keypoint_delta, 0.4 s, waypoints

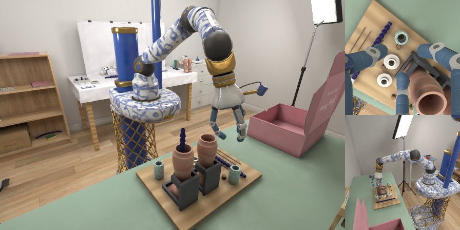R 183 271 471, 26 96 -13, -73 10 -68, 45, tips 0 -31 147, 26 15 147, -27 15 147. Base. Camera 468, 0 41 91, 100 0 0

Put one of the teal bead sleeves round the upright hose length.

R551574473442517532436505539t500500500i500500500m500500500 B500500500
